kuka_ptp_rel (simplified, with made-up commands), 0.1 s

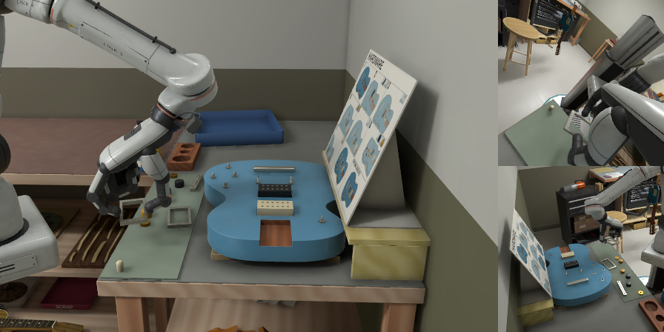R joints 39 10 109 -50 117 123, 301 -275 75, 2 2 -100, -94 34 -1, 27, tips 24 33 156, 24 99 157, 9 64 90, -14 59 80, -31 59 73. Torso joints 430. Base. Camera -5 -1145 512, 52 78 -35, 83 -56 0

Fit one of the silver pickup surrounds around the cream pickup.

PTP_REL {A1 -1.52, A2 1.50, A3 -3.10, A4 -2.75, A5 1.35, A6 -4.28}
GRIP(12.3)
